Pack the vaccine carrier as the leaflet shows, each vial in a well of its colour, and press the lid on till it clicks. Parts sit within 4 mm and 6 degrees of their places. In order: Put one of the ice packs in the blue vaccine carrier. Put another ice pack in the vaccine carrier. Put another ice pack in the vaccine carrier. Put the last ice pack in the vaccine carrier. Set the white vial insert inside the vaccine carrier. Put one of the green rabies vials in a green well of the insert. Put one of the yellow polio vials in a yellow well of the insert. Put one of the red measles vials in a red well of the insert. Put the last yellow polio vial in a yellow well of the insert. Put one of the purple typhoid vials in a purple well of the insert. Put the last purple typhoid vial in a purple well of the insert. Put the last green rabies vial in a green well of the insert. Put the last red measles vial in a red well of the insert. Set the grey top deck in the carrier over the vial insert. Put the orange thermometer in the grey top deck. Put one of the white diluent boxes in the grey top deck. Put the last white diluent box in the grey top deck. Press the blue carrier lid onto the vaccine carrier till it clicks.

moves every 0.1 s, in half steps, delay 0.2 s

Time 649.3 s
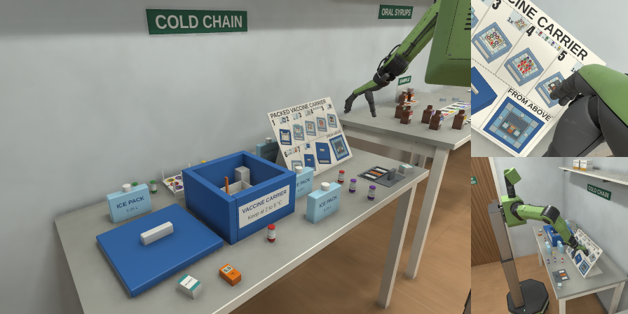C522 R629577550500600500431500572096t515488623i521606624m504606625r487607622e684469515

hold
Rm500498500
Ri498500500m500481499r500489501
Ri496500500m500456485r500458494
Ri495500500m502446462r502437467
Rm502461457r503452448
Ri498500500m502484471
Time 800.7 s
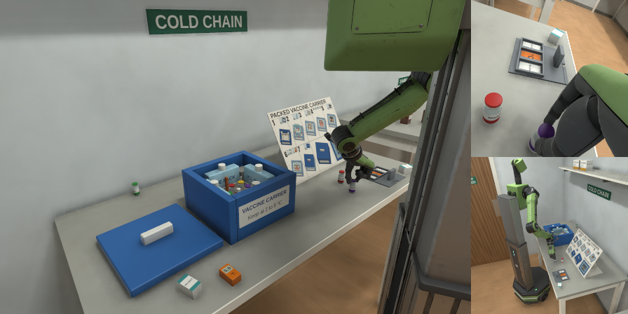C522 R603622484494598520595500531008t515529625i516562626m506543574r490540566e631525447

R500500500500500500500t501511497i502488496m500500497
R500500500m500500497r500500497
Rt501512497i502488497m500500497r500500497
Rm500500497r500500497
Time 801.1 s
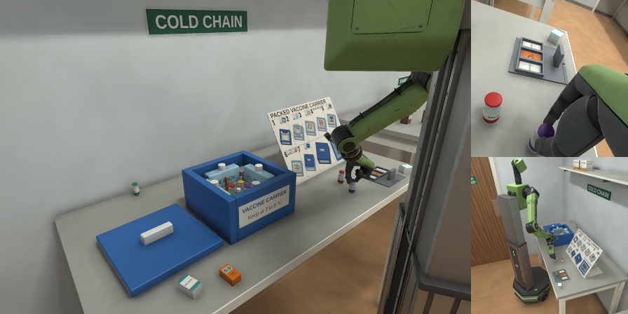C522 R603622483494598519595500531007t515530624i516561625m506543571r490540563e631525447

R500494500i501488496m500500497r500500497
R500482500502498499500
R490468502502494499500m500500497r500501497
R474456505502488499500
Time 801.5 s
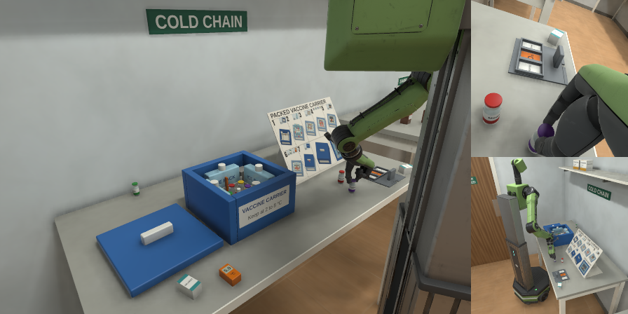C522 R603620483494598520595499531007t515530625i515560626m506544568r490540559e632524448

R449446514499480498500m500500497r500501498
R426434520499472498500
R409424526499468498500m500501498r500501499
R402420526501466497500
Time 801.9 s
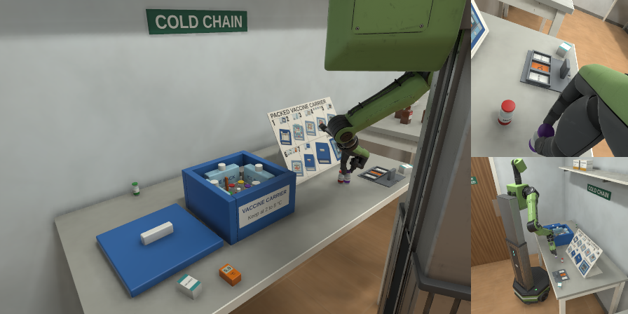C522 R594609486492598519590499544007t515530625i515560626m506544564r490541557e632521454

R402420526502464499500
R405418527504464498500
R410420525506464499500
R420426523506468499500
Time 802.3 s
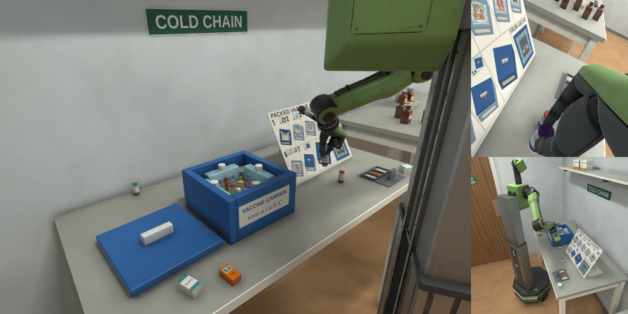C522 R576595491489598518578497563008t515530625i515560626m506545563r490542556e628520461

R438442517506474499500
R457460513504482500500
R476478506503490501500
hold
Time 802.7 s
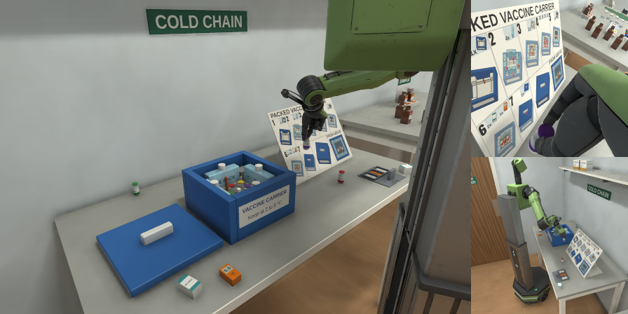C522 R559580495486597519562494578008t515530625i515560626m506545563r490542556e622518472

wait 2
R500500500
hold
B500500506
B500500517
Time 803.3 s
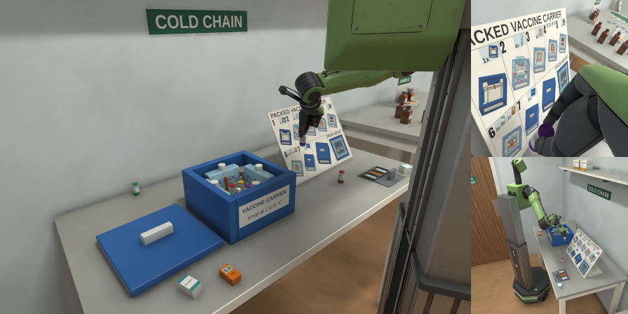C522 R558579495485597519561493579008t515530625i515560626m506545563r490542556e621518472

B500500532
B500500544
R496500500 B500500555
B500500564
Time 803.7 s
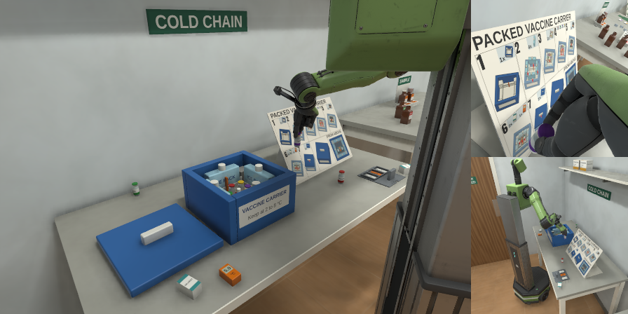C522 R549579494484597518554494584008t515530625i515560626m506545563r490542556e613518476

B500500572
B500500576
R499498498 B500500579
B500500579
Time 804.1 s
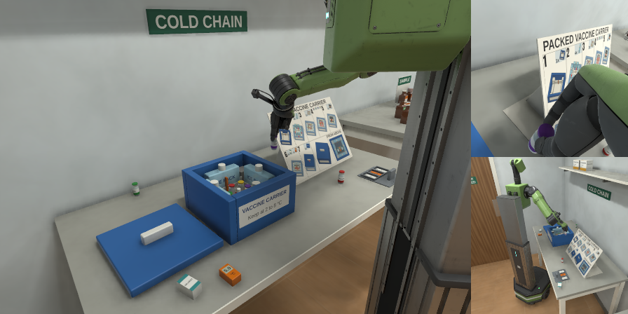C522 R526579487481597514537494593008t515530625i515560626m506545563r490542556e592518482

B500500579
B500500575
B500500569
B500500560
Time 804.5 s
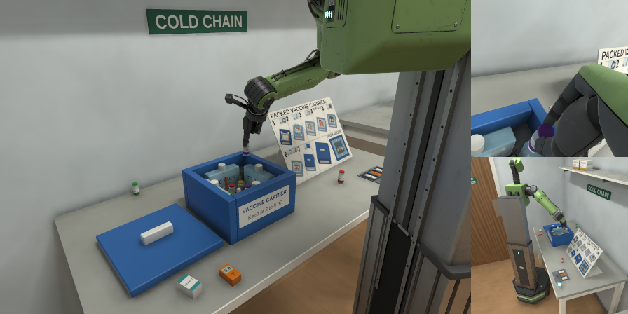C522 R502579474478597510515493599008t515530625i515560626m506545563r490542556e568518484

B500500550
B500500539
R503500501 B500500527
B500500515
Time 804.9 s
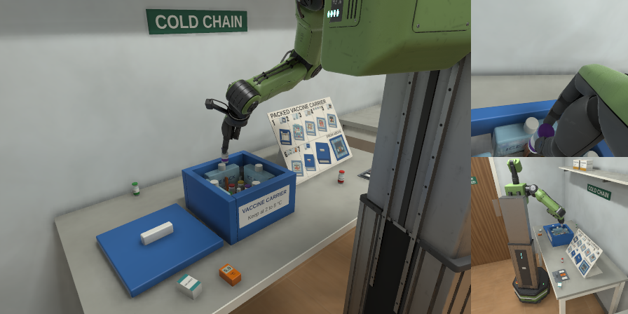C522 R488579463477597507501493600008t515530625i515560626m506545563r490542556e554518483

R503500501
hold
hold
R500500500
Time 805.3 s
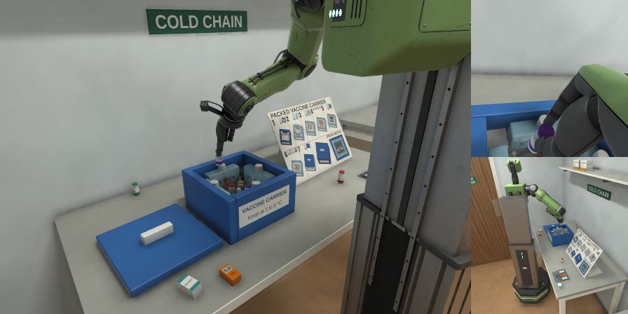C522 R485579460476597506497493600008t515530625i515560626m506545563r490542556e548518482

hold
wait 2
R500510500e500510500
R500526500e500528500
R499544498e502542499
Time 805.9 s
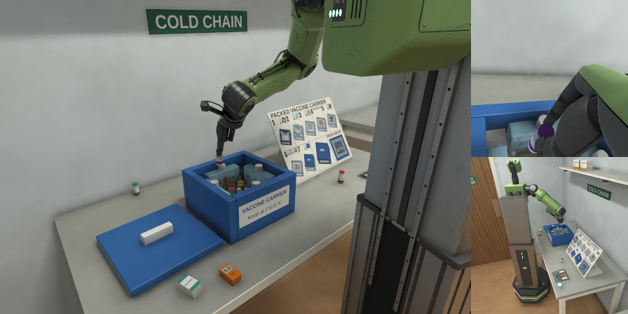C522 R486579460476597506497493600008t515530625i516560626m506545563r490542556e549518482

R501554497e503550497
R501556497e503552497
R502550499e502548499
R499546498e500546500
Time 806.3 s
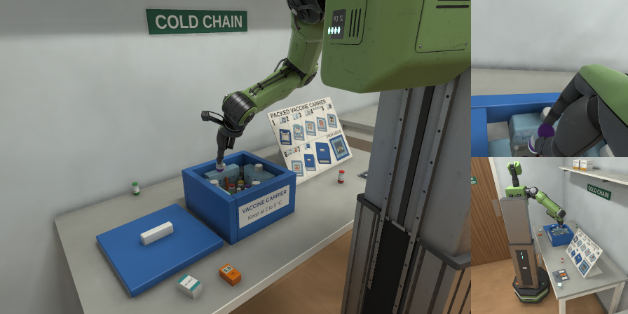C522 R486589460477597505497494600008t515530625i515560626m506545563r490542556e549528482

R499538498e496542502
R499524498e497530503
hold
hold
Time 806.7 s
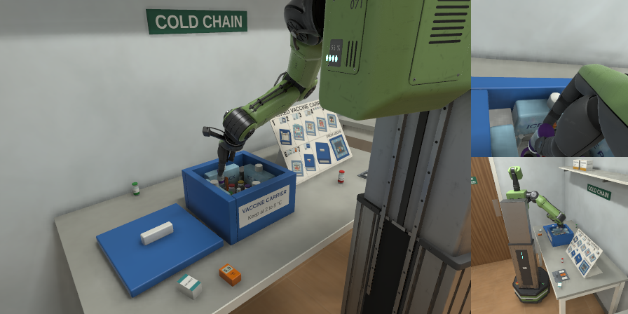C522 R485598460476597505497494600008t515530625i515560626m506545563r490542556e549537482

hold
Ri502490497r500501499
hold
R503502501501496497500
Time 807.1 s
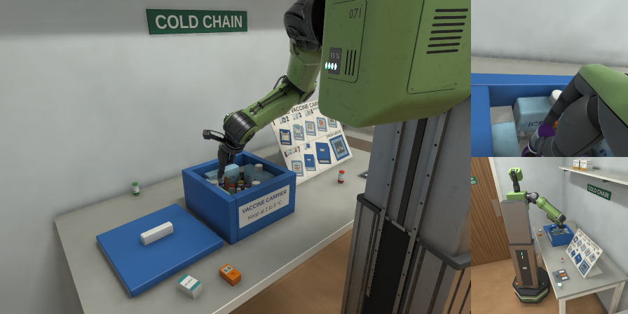C522 R485598460476597506497493600008t515530625i516560626m506545563r490542556e549537482

R507504506504488494500
R506516508501482493500
R504536509493478494500
R502548510490480498500
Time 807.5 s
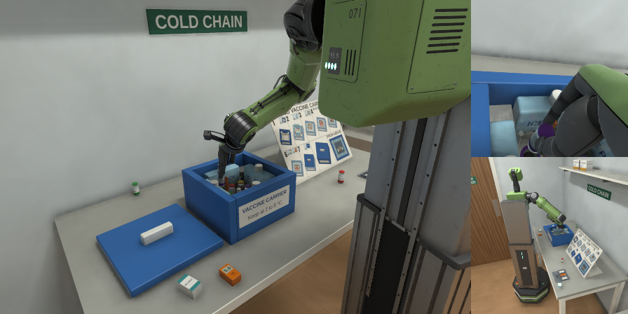C522 R486599461479598506491492599008t515530625i516560626m506545563r490543555e549534484

R500544511488484499500
R497532508492490501500
hold
hold
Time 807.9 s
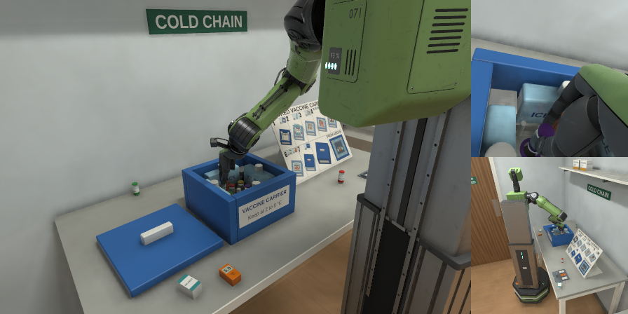C522 R487608463480598496478499598008t515530625i516560626m506545563r490543555e550530486

R501500497500500500500
hold
hold
R500502500500496500500
